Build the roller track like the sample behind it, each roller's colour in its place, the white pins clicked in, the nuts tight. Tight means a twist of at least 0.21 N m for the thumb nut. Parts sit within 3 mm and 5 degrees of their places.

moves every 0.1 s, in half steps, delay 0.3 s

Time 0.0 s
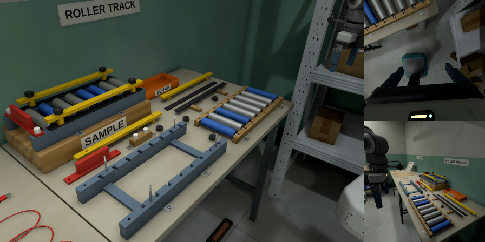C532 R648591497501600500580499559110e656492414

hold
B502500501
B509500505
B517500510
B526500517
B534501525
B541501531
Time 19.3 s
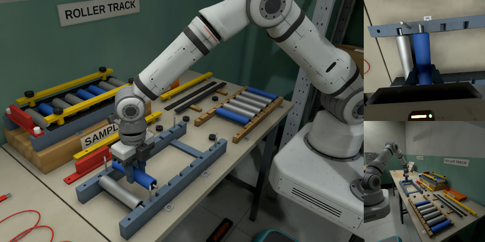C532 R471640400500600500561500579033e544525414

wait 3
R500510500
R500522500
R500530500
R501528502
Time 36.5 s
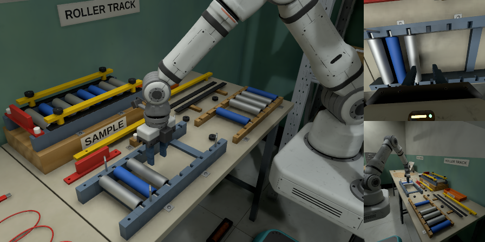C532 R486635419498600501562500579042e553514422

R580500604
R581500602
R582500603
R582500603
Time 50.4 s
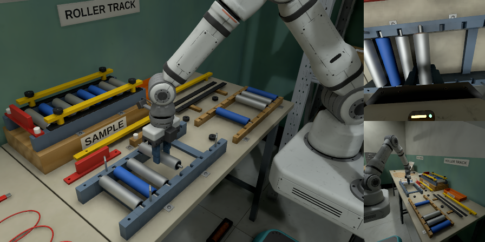C532 R488638421497600502562500579033e553513424

R500500500501500502500
hold
hold
hold
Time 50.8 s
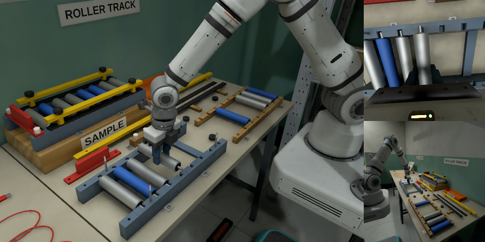C532 R487640421494600505561499579033e553513423

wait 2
R500510500
R500522500499500498500
R500530500
R500526500
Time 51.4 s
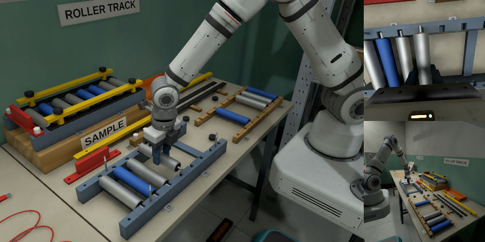C532 R487640421494600505561500579033e554513423

R502520499
R502514499
R500510500
hold
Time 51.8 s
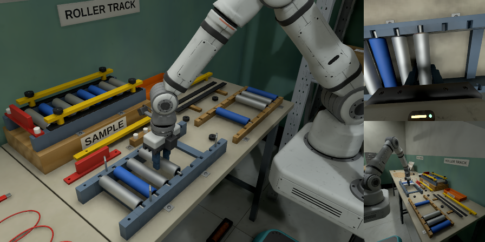C532 R487645421495600505561499579033e550516423

hold
hold
hold
R500498500500500500510
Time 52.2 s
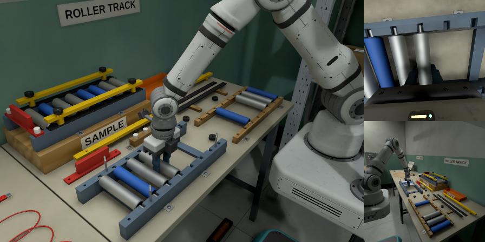C532 R487647421495600505561499579033e549517423

R500498500500500500509
hold
hold
hold
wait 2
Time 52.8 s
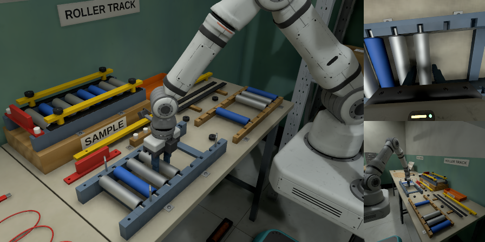C532 R487647421495600505561500579042e549517423

hold
R500468500
R506440506
R528430535
R553448567499500498500
R571470591
R577488599499500498500
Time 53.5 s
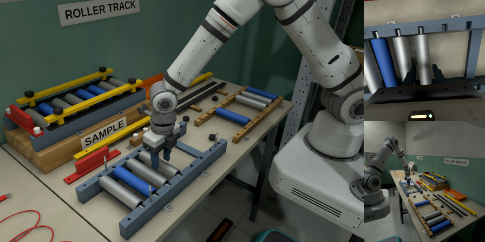C532 R487641421495600505561500579042e553514423

R583498601499500498500
R581500602
R581500602499500498500
R581500602500500496500
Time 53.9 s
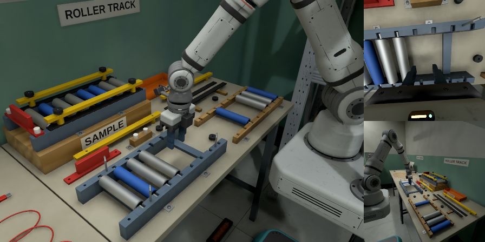C532 R501634437495600504561500579042e564506431

R581500602
R581500602
R581500602499500498500
R581500602
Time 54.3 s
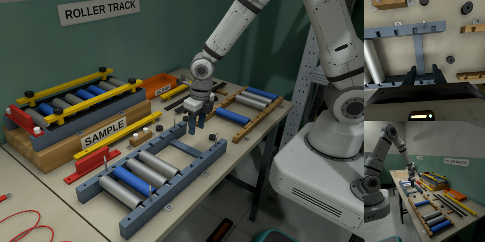C532 R518634457496600503561500579042e572501441

R579500603
R579500603501502497500
R579500598
R575500596498500496500
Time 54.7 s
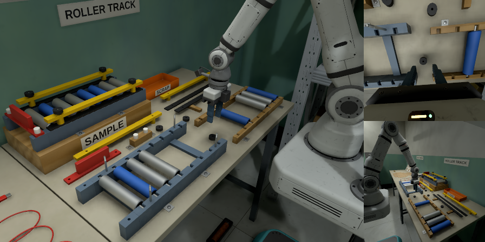C532 R534634476498600502561500579042e581499450

R563504582
R551510568
R532518542
R517520523
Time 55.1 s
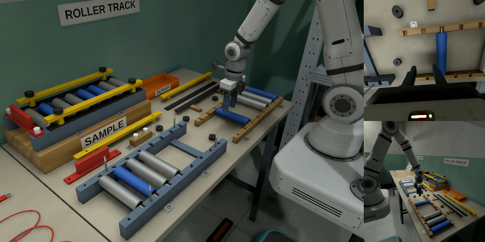C532 R551634495499600501562500579042e588498459

R505514509
hold
R500500500
hold
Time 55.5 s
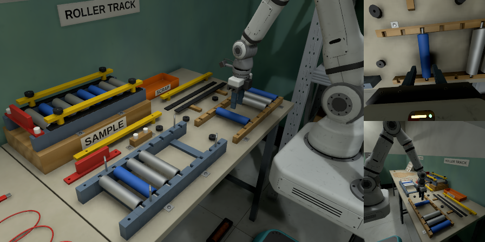C532 R559637505499600500562500579042e590500466

hold
hold
hold
R498526501
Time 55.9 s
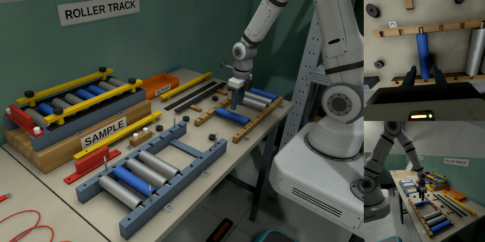C532 R559638505500600500562500579042e589501467

R498550501
R498566501
R500560500
R502546499
R500530500
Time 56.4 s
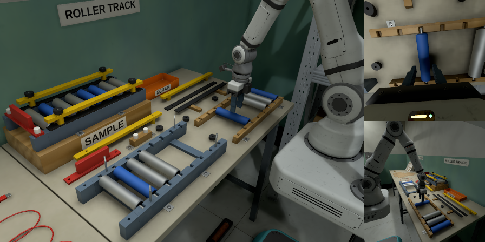C532 R559643505500600500562500579042e586503470

R500514500
hold
hold
hold
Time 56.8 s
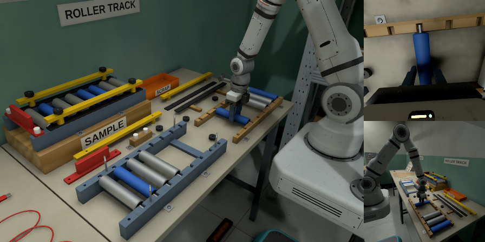C532 R558653505500600500562500579042e581509476

hold
R500500500500500500482
hold
hold
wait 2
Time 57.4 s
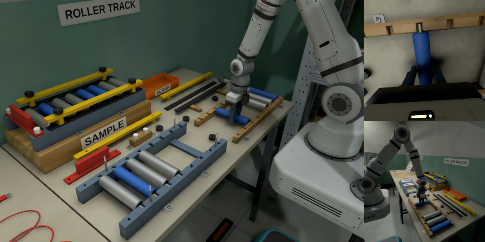C532 R559653505499600500562500579042e581509477

hold
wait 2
R500466500
R497432499
R490398485
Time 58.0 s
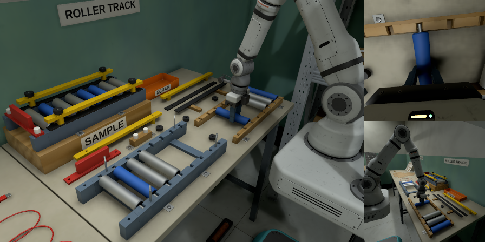C532 R559653505500600500562500579033e581509477

R476390468
R455402443
R436426421
R426454406
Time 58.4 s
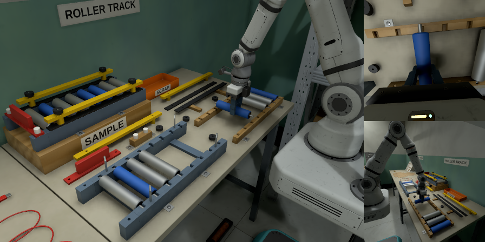C532 R558642505499600501562500579033e587503469

R420474400
R418490397
R417498395
R416502393
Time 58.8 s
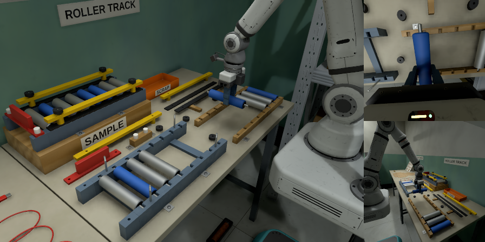C532 R546626491500600501562499579033e591496453

R415502394
R416502396
R417502395
R417504395
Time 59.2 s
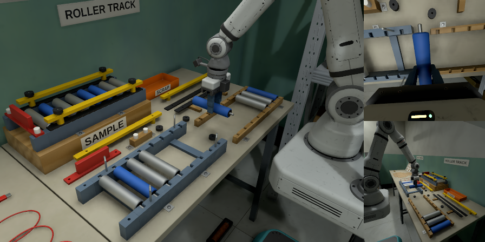C532 R529625470500600501562499579033e585496445

R417508395
R421524402
R429544411
R448562435
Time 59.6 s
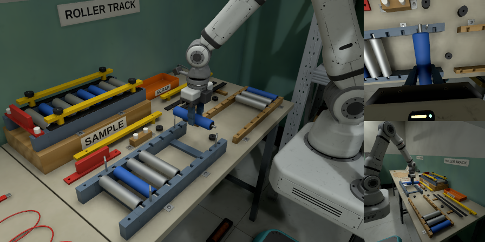C532 R512625450500600501562499579033e575499437

R469568460
R486558483
R495540496
R500520500
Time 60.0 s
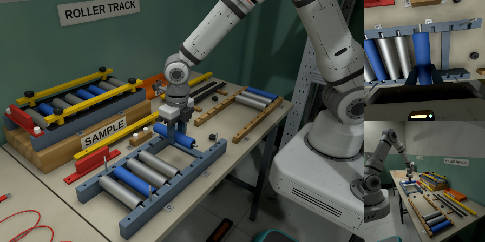C532 R498632433500600501562499579033e562506430

hold
hold
hold
R500500500
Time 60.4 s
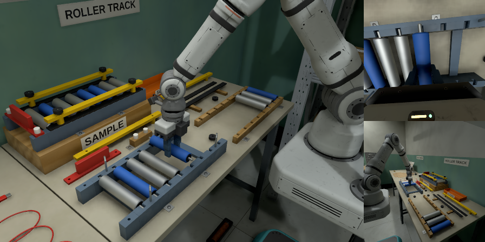C532 R496641431499600500562500579033e556511429

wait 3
R500510500
R500522500
R500530500
R500526500
R500522500
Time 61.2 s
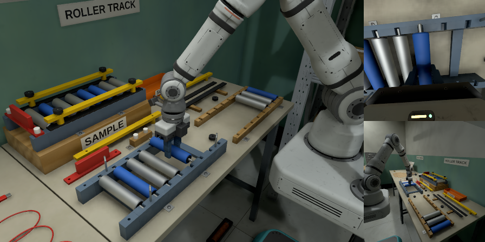C532 R496642431499600500562500579033e555512429

R500516500
hold
hold
hold
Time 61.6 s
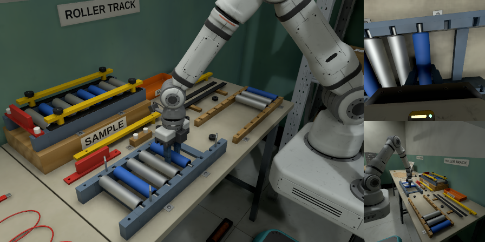C532 R496647431499600500562500579033e552515429

hold
R500500500
R500500500500500500510
R500500500500500500509
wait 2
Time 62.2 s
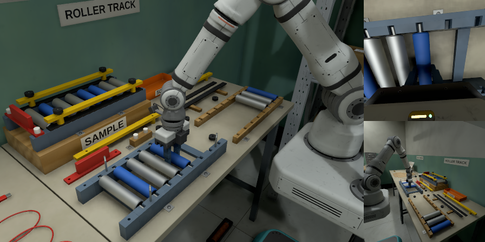C532 R496648431499600500562500579033e551515429

hold
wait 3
R500466500
R506436506
R528426535
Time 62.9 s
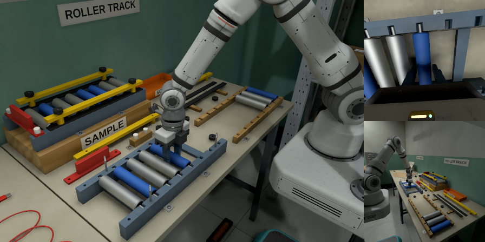C532 R496648431499600500562500579042e551515429

R554442569
R570466594
R579486603
R582498603
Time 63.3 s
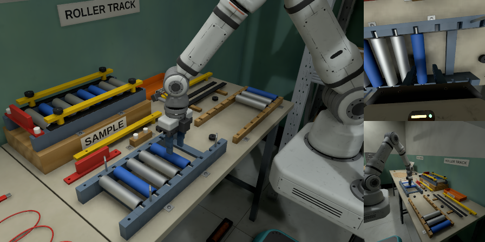C532 R499637435499600500562500579042e558509431

R583500605
R583500605
R583500605
R581500606
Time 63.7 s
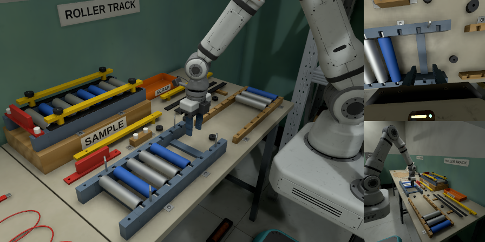C532 R515634455499600500562501579042e569503440

R582502608
R582500608
R584500607
R581500606
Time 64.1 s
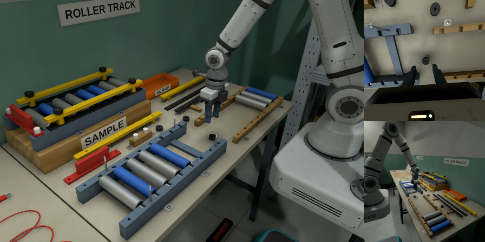C532 R533634475499600500562501579042e578500449

R581502606
R582502608
R582500608
R584500607
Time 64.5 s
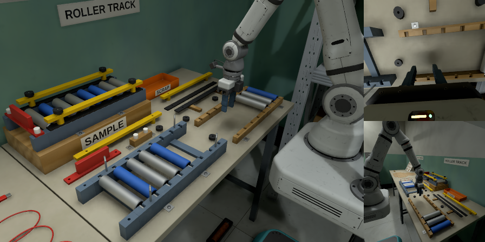C532 R550634496499600500562501579042e586499459

R582500608
R582502608
R582500608
R582500608
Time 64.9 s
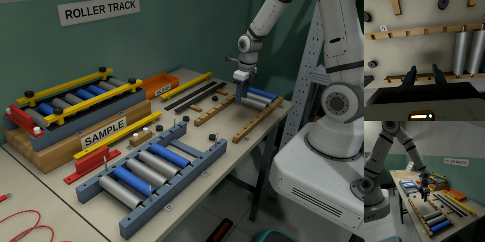C532 R567634516499600500562501579042e594500469

R582500608
R581502606
R578502601
R566506587
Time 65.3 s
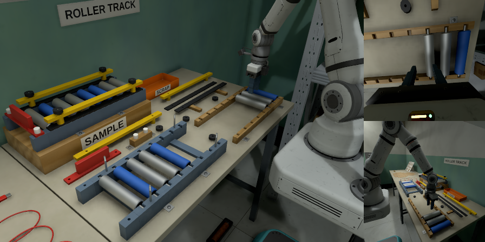C532 R584634537499600500562501579042e601504479

R554510569
R534518545
R518520524
R505516509
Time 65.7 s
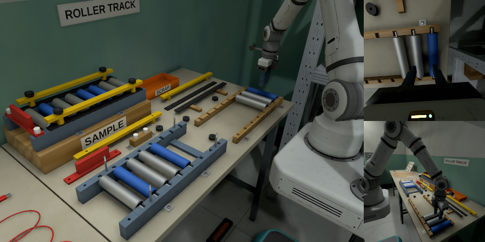C532 R599635555500600500562500579042e609510490

R501506502
hold
hold
hold
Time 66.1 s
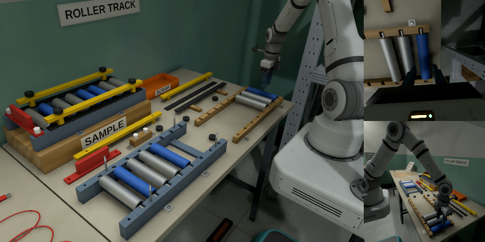C532 R603638560500600500562500579042e611514495

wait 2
R500524500
R500550500
R500566500
R498560501
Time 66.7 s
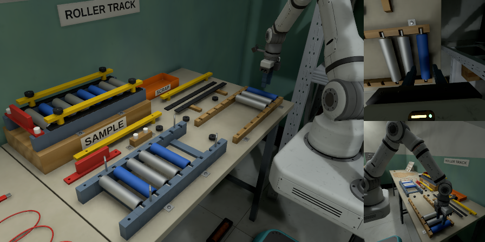C532 R603638560500600500562500579042e611514495

R500544500502500499500
R500530500
R500514500
hold
